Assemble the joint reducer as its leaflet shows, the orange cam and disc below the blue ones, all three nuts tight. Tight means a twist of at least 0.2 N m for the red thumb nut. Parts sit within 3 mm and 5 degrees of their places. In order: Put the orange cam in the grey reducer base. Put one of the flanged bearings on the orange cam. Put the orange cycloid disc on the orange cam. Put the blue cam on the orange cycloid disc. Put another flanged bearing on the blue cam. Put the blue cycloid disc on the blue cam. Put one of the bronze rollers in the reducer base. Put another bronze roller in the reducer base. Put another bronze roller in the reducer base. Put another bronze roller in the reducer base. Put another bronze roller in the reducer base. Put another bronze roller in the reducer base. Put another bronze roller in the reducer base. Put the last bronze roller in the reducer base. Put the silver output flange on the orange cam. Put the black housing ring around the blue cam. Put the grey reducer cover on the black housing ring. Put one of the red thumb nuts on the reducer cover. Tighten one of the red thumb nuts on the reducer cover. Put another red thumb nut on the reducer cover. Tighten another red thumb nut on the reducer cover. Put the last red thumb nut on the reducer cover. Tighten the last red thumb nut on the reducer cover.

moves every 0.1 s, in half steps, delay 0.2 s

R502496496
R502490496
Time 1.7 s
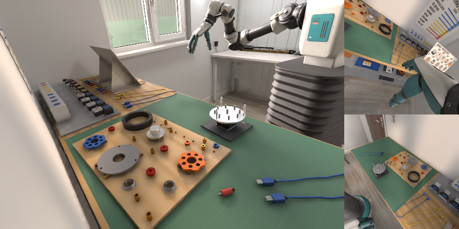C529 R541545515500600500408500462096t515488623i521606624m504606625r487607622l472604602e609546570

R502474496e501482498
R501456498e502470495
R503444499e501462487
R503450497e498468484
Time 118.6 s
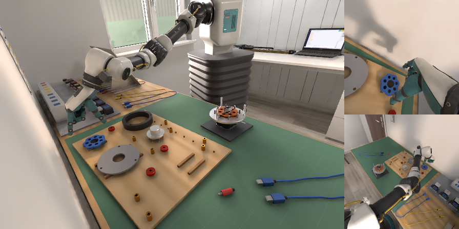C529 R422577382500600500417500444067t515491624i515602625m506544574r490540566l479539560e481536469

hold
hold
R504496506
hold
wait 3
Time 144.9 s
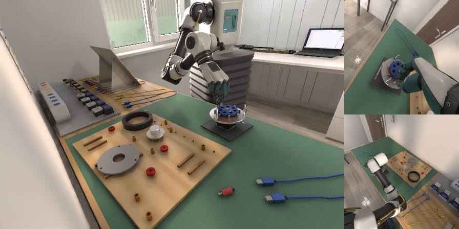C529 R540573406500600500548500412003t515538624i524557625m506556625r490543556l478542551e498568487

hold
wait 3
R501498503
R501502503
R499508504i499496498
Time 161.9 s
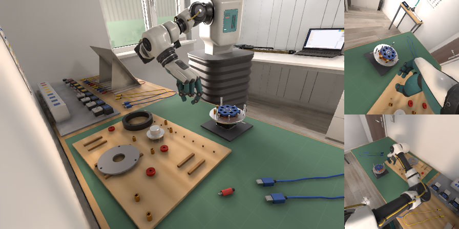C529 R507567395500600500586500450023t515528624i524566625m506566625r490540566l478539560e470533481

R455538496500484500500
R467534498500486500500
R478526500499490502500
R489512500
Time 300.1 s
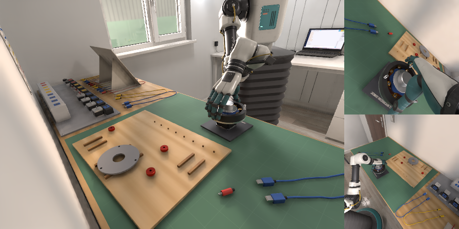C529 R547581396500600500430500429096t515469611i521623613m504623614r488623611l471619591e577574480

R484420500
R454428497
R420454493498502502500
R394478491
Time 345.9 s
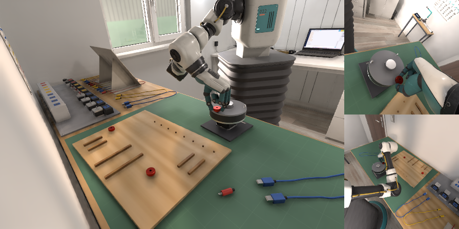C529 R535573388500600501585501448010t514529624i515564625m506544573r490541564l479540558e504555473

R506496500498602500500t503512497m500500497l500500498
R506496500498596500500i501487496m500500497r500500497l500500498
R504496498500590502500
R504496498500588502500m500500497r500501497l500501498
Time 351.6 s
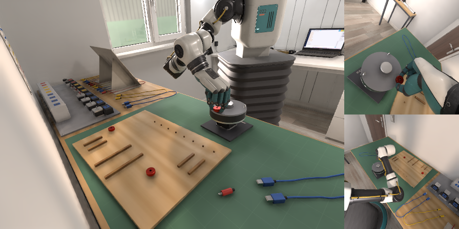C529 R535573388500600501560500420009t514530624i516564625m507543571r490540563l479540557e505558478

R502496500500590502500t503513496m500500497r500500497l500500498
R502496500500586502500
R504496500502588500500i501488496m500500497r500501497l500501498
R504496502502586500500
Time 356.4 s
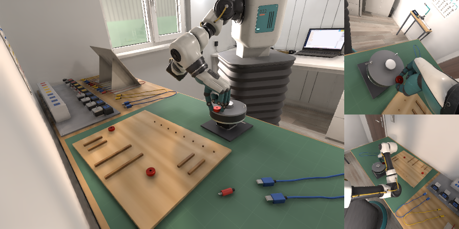C529 R535573388499600501577501436009t513530625i515565626m506544572r490540563l479539557e504555474

R504496500498600500500i502486496m500500497l500500498
R504496500498594500500i502487496m500500497r500500497l500500498
R504496498498590502500
R504496498500586502500m500500497r500501497l500501498
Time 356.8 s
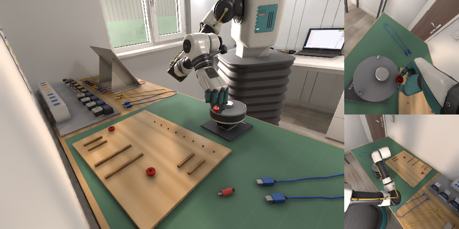C529 R534573388501600500516499401010t514530624i515564625m507544568r490540560l479540554e517568478

R506496500502586500500
R504496500502586500500t504515496m500500497l500501498
R504496500502590502500r499501498
R504496500502598502500
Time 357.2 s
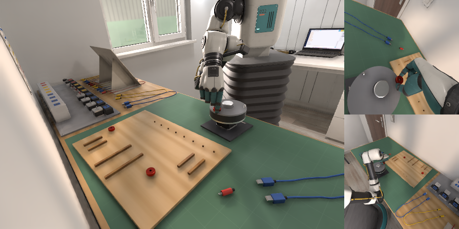C529 R535573388501600499464500407010t513529624i516564625m507544565r490541558l479541552e551579468

R506496500502604502500i501489497m500501499l500501499
R506496498502606502500
R506496498502580502500t505515496r500502499
R504496500502538502500
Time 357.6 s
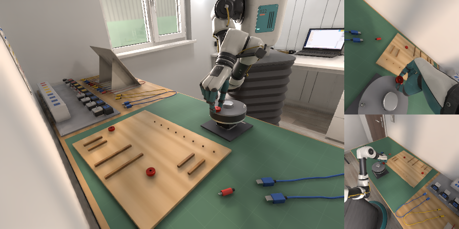C529 R535573389501600499408500460010t514530624i515564625m507545563r490542556l478542551e571576458

hold
hold
R502496498500494500500t504512497
R502496498500484500500t502506499i501495499
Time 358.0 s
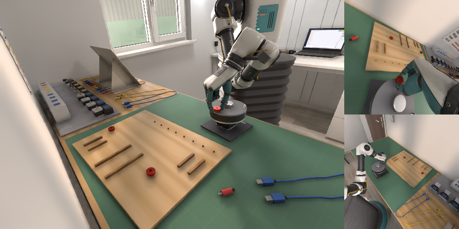C529 R535573389500600500403500476010t515530624i515564625m507545563r490543556l478542551e573575455

R502496500500464500500t500499500i500501500
R504496500500442500500t500498500i500503500
R502496500500420500500t499496500i500504500
R502498502500406500500i500503500
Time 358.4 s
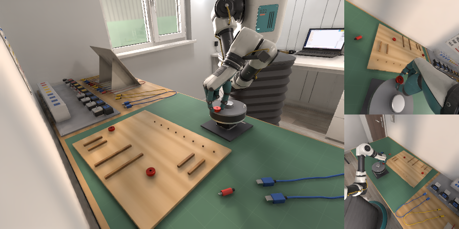C529 R535573388500600500409500459012t515528625i515566626m507545563r490543556l478542551e571576458

R502496502500404500500
R502496502498408500500t500498500m500499503r500498502l500499502
R502496502498412500500m500500506r500499504l500499503
R502496502500414500500m500500506r500499503
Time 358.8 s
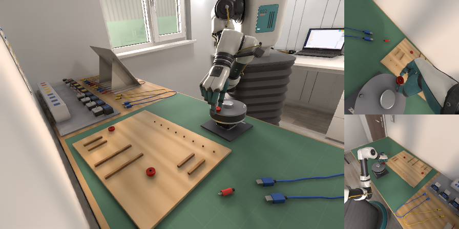C529 R535573388500600500458500409018t514525625i515569626m507545563r490543556l478542551e552579467

R504496502500414498500m500500503r500499506l501498505
R506496502500412498500t501500500m500500502r500499504l500499503
R506498504502410498500m500500502r500500504l500500503
R504498502502406498500r500500502l500500502
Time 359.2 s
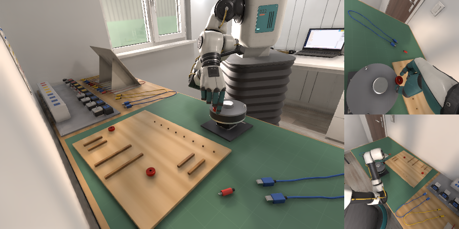C529 R535573388499600500518500402018t515524625i515570626m507544569r490541562l478540556e519569477

R502496500500402496500m499500502r500500502
R502496498500398496500m499500502r500500502
R502496498500396498500m500500502r500500502l501500501
R502496498500394498500m500500502r500499501
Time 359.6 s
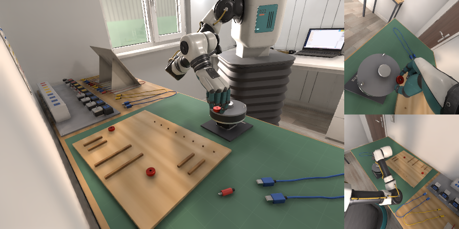C529 R535573389499600500576501435018t515524625i515570626m506544571r490541565l478540558e504555475

R502496500500398498500m500500502r500499501
R502494500500428498500l500499501
R502494502500466500500
Rm500500501
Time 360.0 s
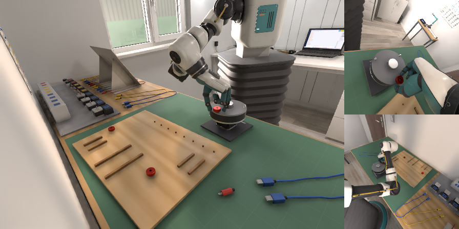C529 R535573388500600499600500492018t515524625i515570626m506544573r490540566l479540559e513557458

hold
R502498502
Rt500506500i500494500
R504498500500504500500
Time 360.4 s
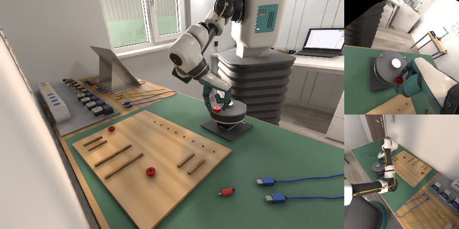C529 R535573389500600499600500499018t515524625i515570626m506544574r490540566l478539560e514557457

R502498502500510500500t499506500i500493500
R502496502500520500500t500501500i501493500
R502496502500540500500t501505498i501494498r500500499
R500498502500574500500t502511497i502490497m500500497r500500497l501501498
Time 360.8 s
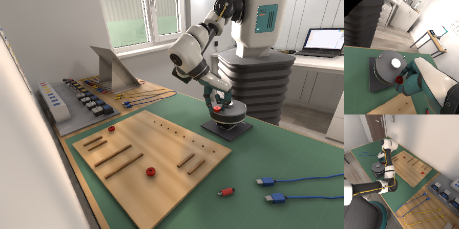C529 R535573388500600500600500492012t515527625i515565626m506544574r490540566l478539560e513557459

R500498502500600500500t502516495i502487495
R502498504500610500500m500500497r500500497l501501497
R504496502500608500500t502513497i501486496m500500497r500500497
R504496500498604500500t503512497m500500497r500500497l500500498
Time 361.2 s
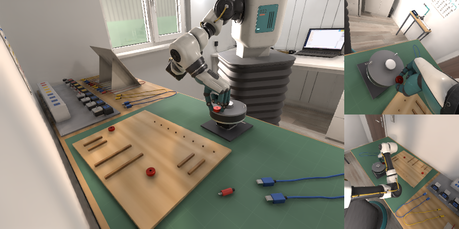C529 R535573388500600501576500436010t514530624i516564626m506544572r490540563l479540557e504555474

R504496500498602500500t504512497m500500497r500500497l500500498
R502496500498594502500
R502496500500590502500i502487496m500500497r500501497l500501498
R502496500500588502500
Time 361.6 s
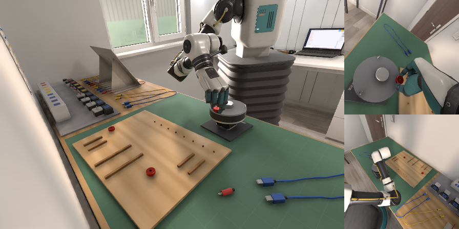C529 R535573388501600500524499403010t514529624i515564626m506544569r490540560l479540555e518568478

R504496500502586500500m500500497r500501497l500501498
R504496502502586502500
R504496502502594502500m500500497r500501498l500501498
R504496502502602502500
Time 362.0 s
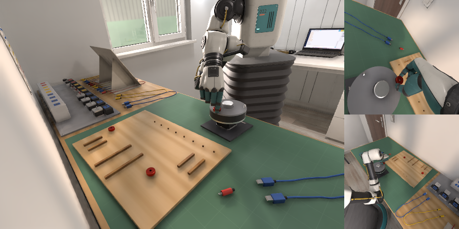C529 R534573388501600499458500409010t515528624i515563626m507544565r490541557l478541553e551579468

R504496500502606502500
R504496500502606502500m500501499r499502499
R504496500502576502500
R504496500502536502500
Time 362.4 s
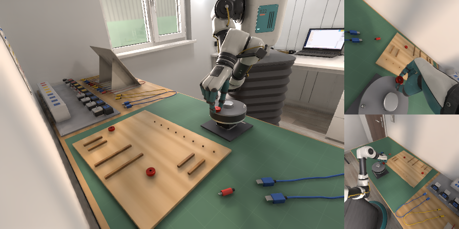C529 R534573388501600499408500460010t514529624i515563626m507544563r490542556l478542551e571576458

hold
hold
R504496502500494500500t504512497i501489497
R504496502500484500500t502505499i501496499
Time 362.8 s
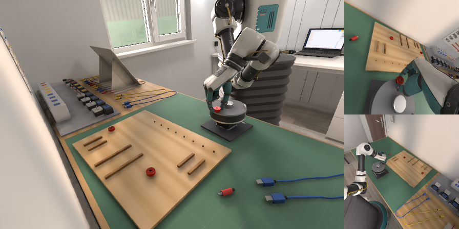C529 R535573388500600500403500475011t514529624i515563626m507545562r490543555l478542551e573575455

R504496502500464500500t500499500i500501500
R504496500500442500500t499497500i500502500
R502496500500420500500t499495500i500503500
R500498502500406500500i500503500
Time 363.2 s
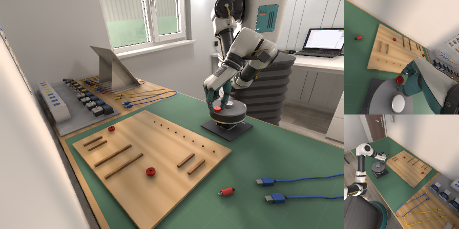C529 R535573388500600500409500458013t515528624i515566626m507545562r490543555l478542551e571576458

R500496504498404500500t500498500m500499502r500499501l500499501
R502496502498410498500m500499506r500499502l500500503
R502496502500414498500t501500500r500498506l500499504
R502496502500416500500i500500499m500499504r500499504l501498506
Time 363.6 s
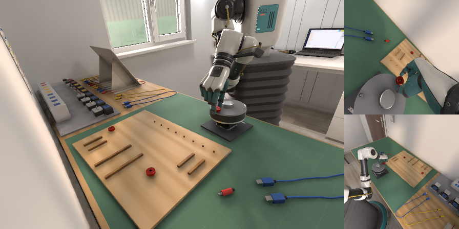C529 R535573388500600500459500409018t514524624i515569626m507544565r490542557l478541552e552579468

R504496502500416500500m500498504r500499506
R506496502500414498500m500499504r500499505l501500502
R504498502500412496500m500499503l500500502
R502498502500406496500m500500502r500500502
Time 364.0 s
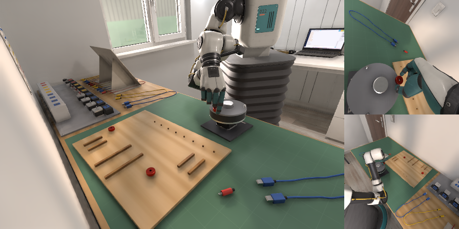C529 R535573388498600500510500401017t515524624i515569625m507543570r490541563l478539558e519569477

R502496500500402498500m500500502r500500501
R502494498500398498500l501499501
R502496498500398498500m500501501
R502496498500394498500m499501501
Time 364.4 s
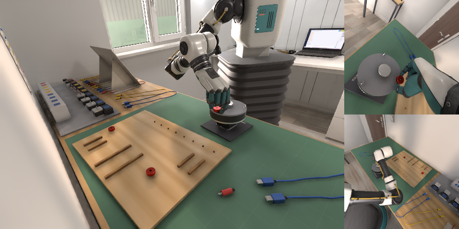C529 R535573389499600500570501429017t515524624i515570625m507542573r490540566l478540559e504555475

R502496500500398498500
R502496500502428498500
R502496502502468500500
hold
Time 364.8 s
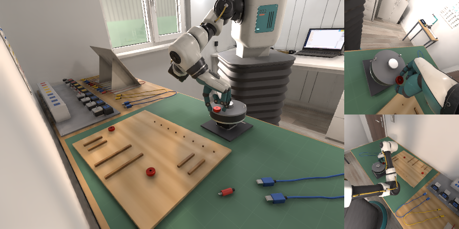C529 R535573388500600499600500492018t515524624i515570625m506543574r490540566l479539560e513557458

hold
R500496502500500500500
hold
hold
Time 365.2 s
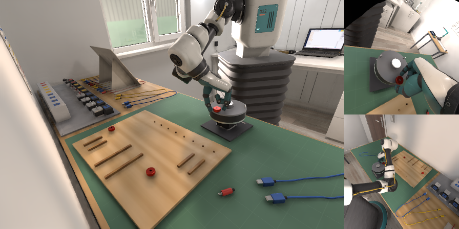C529 R535573389500600500600500499018t515524624i515570625m506543574r490540566l479539560e514557457

R504498502500504500500t500505500i500496500
R502498502500508500500
R502498502500518500500t500505500i500496500
R502496502500532500500t501500500i500496500
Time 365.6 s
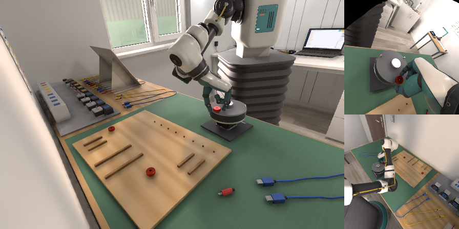C529 R535573388500600500600500497014t515527624i515567625m506543574r490540566l479539560e513557458

R502496502500562502500i500496500
R502498502500592502500t501501500i500499500
R502498504500608500500t501507499i501496499l500500499
R502496502498610500500t500512497i501491497m500500497r500500497l500500497
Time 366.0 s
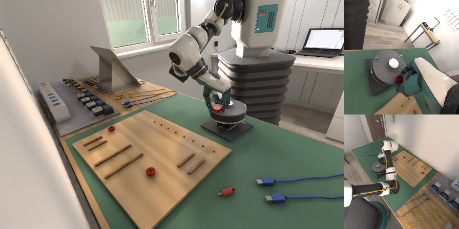C529 R535573388499600501590501457012t515527625i515565626m506543574r490540566l479539560e506556469

R502496500498606500500t501513496i502487496l501500497
R504496498498602500500t501511497r500500497l501501497
R504496498498594500500t501512497i501487496m500500497r500500497l501501497
R502496498500590502500m500500497
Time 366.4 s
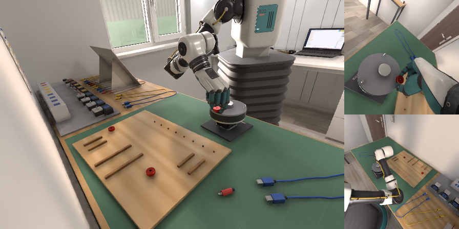C529 R535573389500600500545500410010t515530624i516565625m506543571r490540563l479539557e509562479

R502496500500586502500t502513497m500500497r500500497l500500498
R502496500502586502500m500500497r500501497l500500498
R502496500502584502500
R504496500502590502500i502489497m500500497r500501497l500501498
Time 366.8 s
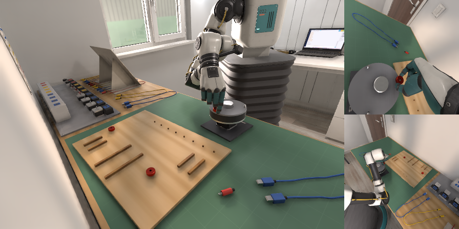C529 R535573388501600499475499403010t515529624i515564625m506543567r490540560l479540554e541578472

R504496500502596502500
R504496500502604502500
R504496500502608502500t501513496m500501498r500501499l500501499
R504496500502586502500
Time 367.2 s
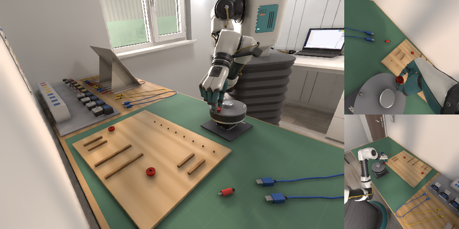C529 R535573388501600499426500433010t515529624i516564625m506543565r490541557l478541552e568578461

R502496500502544502500
Rt502510497i501490497m500501499r499501499
R502494502t502507499i500494499
Rt502506499i500495499m500500501r500501501l501500501
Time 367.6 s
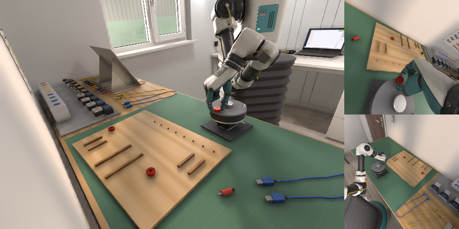C529 R535574388500600500403500475010t514529624i516565625m506544563r490542556l478542551e573575455

R502496500500500500500m500500502r500500502
Rm500500503l501499502
R502496502500496500500t501503499i501497499m500500501r500499500l500499500
R502496502500490500500t500501500i501500500m500500499r500500498l499500499
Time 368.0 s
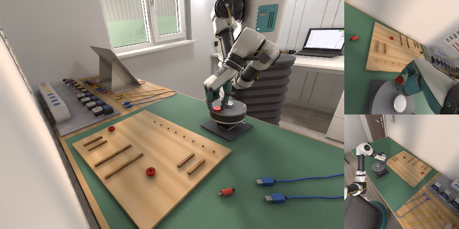C529 R535573388500600500403500475011t515529625i515565625m506545564r490542558l479541552e573575455

R502496502500476500500t500498500i500502500
R502496502500454500500t500496500i500504500l500501499
R502498502500430500500t500496500i499504500m500500499
R502496502500410500500i500502500m500500502r500499502l501500501
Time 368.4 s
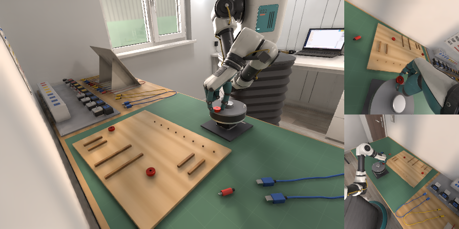C529 R535573388500600500407500464013t515527625i515567626m506545563r490542556l478541551e572576458

R502496502500404500500m500499506r500497503l501498503
R502496502498408500500r500499506l501498506
R502496502498412500500m500500506r500499504l500499504
R502496502500414498500m500500505r500500503
